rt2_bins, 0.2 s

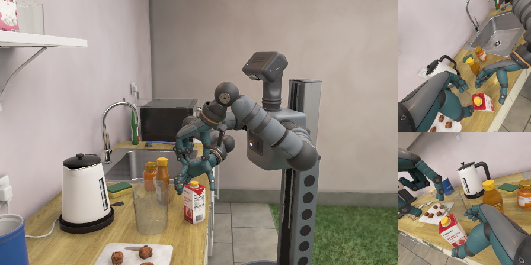R 432 233 83, 26 81 -52, 95 -31 -1, 84, tips 15 -3 124, 21 96 125, 4 96 125, -12 97 122, -27 96 106. L 450 278 183, 0 0 -100, -69 72 0, 40, tips 15 -19 124, 24 -74 125, 6 -74 125, -10 -40 66, -22 -39 60. Camera 700 1120 474, -29 -93 -23, -95 30 0

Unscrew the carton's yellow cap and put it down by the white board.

0 135 142 118 131 127 153 36 128 129 128 128 126 128 128 127 128 128 127 128 128 126 129 128 128 125 128 128 128 149 128 128 128 128 128 128 128 128 128 128 128 128 128 128 128
